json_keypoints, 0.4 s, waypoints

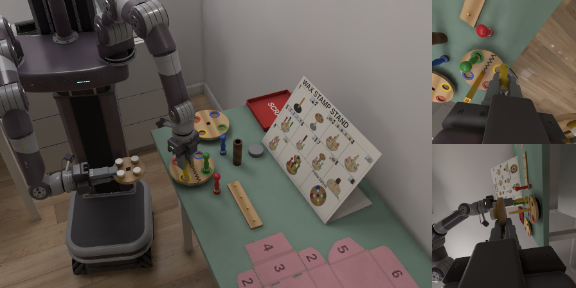R 449 164 168, -13 99 0, 0 0 -100, 11. L 403 384 138, -1 -1 -100, 63 -78 0, 23. Base. Camera 1444 370 1279, -70 8 -71, 11 99 0
{"right": {"points": [464.4, 44.7, 168.3, 449.0, 163.8, 183.6, 448.8, 163.7, 152.7]}, "left": {"points": [403.7, 385.3, 257.9, 416.4, 367.8, 138.0, 389.6, 401.0, 137.9]}, "base": [0.0, 0.0, 0.000]}

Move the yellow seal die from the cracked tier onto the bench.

{"right": {"points": [465.1, 45.2, 167.9, 449.6, 164.2, 178.0, 449.5, 164.2, 158.0]}, "left": {"points": [442.2, 421.2, 223.6, 448.2, 412.6, 103.7, 435.6, 428.1, 103.6]}, "base": [0.1, 0.0, 0.000]}
